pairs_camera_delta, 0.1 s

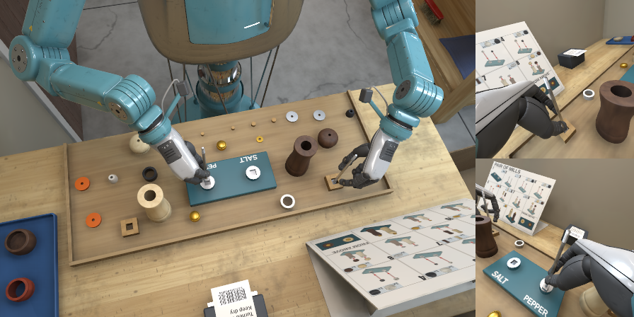R -73 24 770, 36 24 90, 34 86 -37, 0, tips 16 39 125, 17 55 126, 6 44 67. L 241 35 804, -46 33 83, 7 -91 40, 9, tips 15 -29 125, 15 -64 126, 6 -43 74. Base. Camera 819, 4 -41 -91

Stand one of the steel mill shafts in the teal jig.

R: position x=+0 y=+1 z=+2 rotation rx=+0.1 ry=-0.2 rz=+0.1 grip=+1 thumb thumb_x=+0 thumb_y=+5 thumb_z=-1 index index_x=+0 index_y=-6 index_z=-2 middle middle_x=+0 middle_y=+0 middle_z=+0 | L: position x=-1 y=+2 z=+3 rotation rx=-0.1 ry=+0.0 rz=+0.0 grip=-1 thumb thumb_x=+0 thumb_y=-1 thumb_z=+0 index index_x=+0 index_y=+0 index_z=+0 middle middle_x=+0 middle_y=+0 middle_z=+0 | base forward=+0 left=+0 turn_left=+0.0
